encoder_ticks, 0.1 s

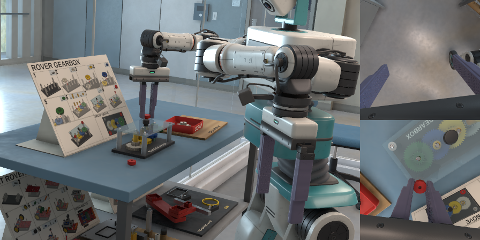R joints 76 80 -73 117 -91 94 120, 374 -376 941, 0 0 -100, 99 13 0, 23. L joints 94 -7 82 109 83 96 77, 314 517 994, 0 0 -100, 0 -100 0, 128. Torso joints 367. Base. Camera 757 1340 1351, -27 -93 -23, -96 26 8
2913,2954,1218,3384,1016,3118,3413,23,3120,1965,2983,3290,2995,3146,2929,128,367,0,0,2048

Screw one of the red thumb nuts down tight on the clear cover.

2912,2954,1217,3383,1015,3116,3421,34,3120,1965,2983,3290,2995,3146,2929,128,367,0,0,2048
